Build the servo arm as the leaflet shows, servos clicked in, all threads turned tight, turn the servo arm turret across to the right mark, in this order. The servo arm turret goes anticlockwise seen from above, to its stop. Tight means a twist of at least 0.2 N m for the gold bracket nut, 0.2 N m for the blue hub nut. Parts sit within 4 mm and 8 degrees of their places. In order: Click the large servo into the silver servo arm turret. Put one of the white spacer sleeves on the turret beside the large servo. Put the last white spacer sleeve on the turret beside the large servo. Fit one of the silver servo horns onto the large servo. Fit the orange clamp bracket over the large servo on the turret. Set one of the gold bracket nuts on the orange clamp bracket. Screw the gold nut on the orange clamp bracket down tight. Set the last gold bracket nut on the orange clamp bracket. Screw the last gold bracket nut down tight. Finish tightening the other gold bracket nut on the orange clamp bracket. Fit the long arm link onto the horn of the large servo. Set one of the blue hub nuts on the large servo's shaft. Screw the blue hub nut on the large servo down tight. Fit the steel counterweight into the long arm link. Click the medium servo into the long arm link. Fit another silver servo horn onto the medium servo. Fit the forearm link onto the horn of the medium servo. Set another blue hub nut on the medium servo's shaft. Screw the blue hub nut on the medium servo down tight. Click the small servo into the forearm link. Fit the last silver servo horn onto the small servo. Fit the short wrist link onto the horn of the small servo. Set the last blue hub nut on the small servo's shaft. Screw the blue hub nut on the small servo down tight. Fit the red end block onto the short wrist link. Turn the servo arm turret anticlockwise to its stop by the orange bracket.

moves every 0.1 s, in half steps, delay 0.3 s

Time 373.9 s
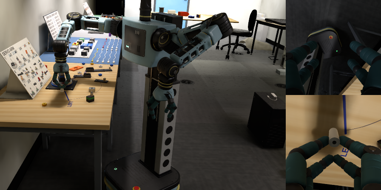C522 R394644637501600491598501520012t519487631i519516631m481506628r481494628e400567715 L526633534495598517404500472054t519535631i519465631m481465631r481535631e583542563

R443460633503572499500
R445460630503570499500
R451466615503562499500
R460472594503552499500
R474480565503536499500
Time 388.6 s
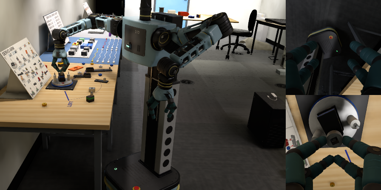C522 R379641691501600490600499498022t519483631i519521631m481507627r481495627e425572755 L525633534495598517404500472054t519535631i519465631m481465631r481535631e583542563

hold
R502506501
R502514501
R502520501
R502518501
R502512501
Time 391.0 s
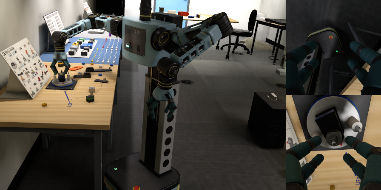C522 R380643691501600491600499498039t519473631i519527631m481526631r481474630e425572755 L525633534495598517404500472054t519535631i519465631m481465631r481535631e583542563

hold
hold
hold
R502492522t500488500i500512500m500512500r500487500
R503486545t500486500i500514500m500514500r500485500
R505484583r500488500e555510537 Le500498500
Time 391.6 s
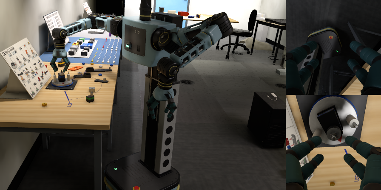C522 R380639691501600491600499498038t519473631i519527631m481527631r481473631e426571755 L525633534495598517404500472054t519535631i519465631m481465631r481535631e583542563

R508488611i500506500
R509502635
R509516646501502498500
R508526652503510499500e579506531
R509530655505520498500e575508525
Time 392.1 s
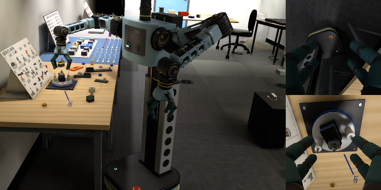C522 R380637701500600490600499498065t519459631i519540631m481540631r481460631e433572760 L526633534495598517404500472054t519535631i519465631m481465631r481535631e583542563

R509532655507528499500e563506518
R509532655507532499500e554502514
R509534655507532499500e543500510
R509534655510532499500e531506506
R509534655510532499500
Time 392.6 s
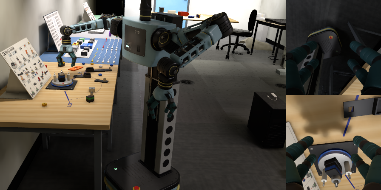C522 R381642731501600491599499490066t519459631i519541631m481541631r481459631e450574767 L526633534495598517404500472054t519535631i519465631m481465631r481535631e583542563

R510532653510532499500
R508532648509532500500
R508530641509530500500
R506524619506524501500e490510497
R505518591506520501500
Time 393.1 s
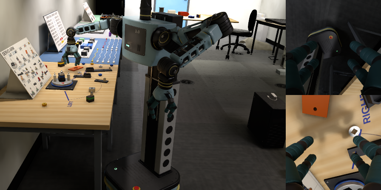C522 R383649763500600496595498468066t519459631i519541631m481541631r481459631e456574768 L526633534495598517404500472054t519535631i519465631m481465631r481535631e583541562

R502510556
R501504528
hold
hold
hold
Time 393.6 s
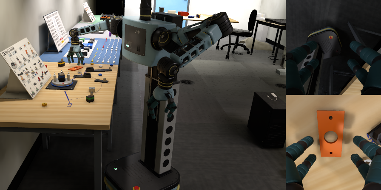C522 R384654786500600499588499453066t519459631i519541631m481541631r481459631e454576768 L526633534495598517404500472054t519535631i519465631m481465631r481535631e583542563

hold
hold
hold
R499500497
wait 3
R500512500
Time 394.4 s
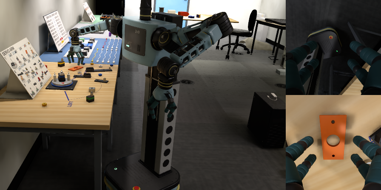C522 R384654787500600500588500452066t519459631i519541631m481541631r481459631e454576768 L526633534495598517404500472054t519535631i519465631m481465631r481535631e583542563

R500526500
R498538499
R499544497
R501542498
R501536498
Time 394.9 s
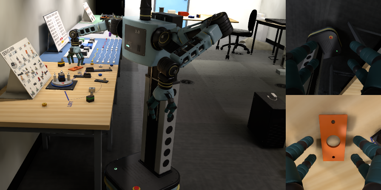C522 R383656787500600500588500452066t519459631i519541631m481541631r481459631e453576768 L526633534495598517404500472054t519535631i519465631m481465631r481535631e583542563

R500524500
hold
hold
hold
hold
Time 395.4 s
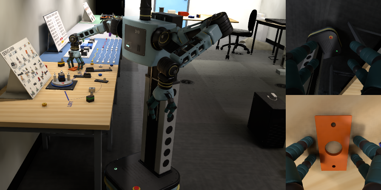C522 R383664786500600500588500452066t519459631i519541631m481541631r481459631e450578767 L526633534495598517404500472054t519535631i519465631m481465631r481535631e583542563

R502502501t500512500i500488500m500488500r500512500
R502502501500500500500
R504504502t500512500i500488500m500488500r500511500
Rt500502500i500496500m500496500r500504500
Rt500505499i500490498m500489498r500510498
Rt500510498i500484497m500483497r500517497
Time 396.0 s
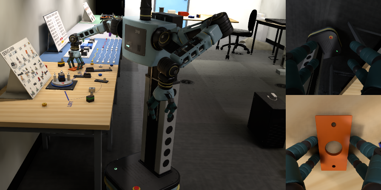C522 R383664786500600500588500452051t519467631i519535631m481534631r481467631e450578767 L526633534495598517404500472054t519535631i519465631m481465631r481535631e583542563

R500494500i500484497
R500474496m500483497r500517497e511498504
R498458474500480500500e524494506
R499452440500450500500e526488507
R499454406500418500500e524488506
R499456381500396500500e518484505
R497456368498386499500e510486503
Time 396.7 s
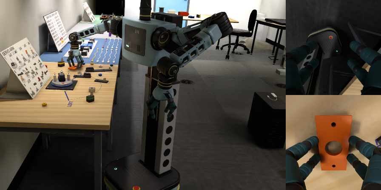C522 R383660785500600500590500456049t519468631i519533631m481533631r481468631e452577767 L525633534495599516404500472054t519535631i519465631m481465631r481535631e583542563

R497456364498380499500e497488501
R498456362498380499500e489490499
R499458360498380499500e481492497
R499458360498380499500e467490493
R497456359498380499500e457492490
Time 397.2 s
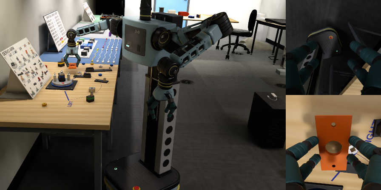C522 R382651760500600501596500528049t519468631i519533631m481533631r481468631e455574768 L526633534495598517404500472054t519535631i519465631m481465631r481535631e583542563

R497456359498378499500e452498488
R499456360498380499500
R499458365498382499500
R498460369498386499500
R498464383498400499500
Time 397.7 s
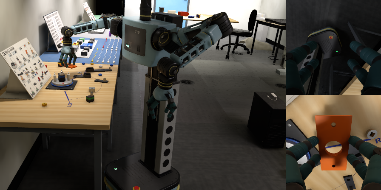C522 R382643735500600501550499587049t519468631i519533631m481533631r481468631e449573767 L526633534495598517404500472054t519535631i519465631m481465631r481535631e583542563

R500470404498418499500
R500478434498442499500
R501488464
hold
hold
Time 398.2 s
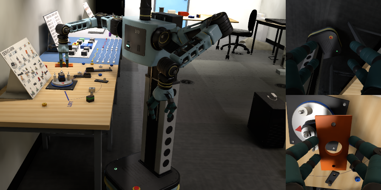C522 R381635708500600501472499596049t519468631i519533631m481533631r481468631e436571762 L525633534495598517404500472054t519535631i519465631m481465631r481535631e583542563

hold
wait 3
R503498504
hold
hold
hold
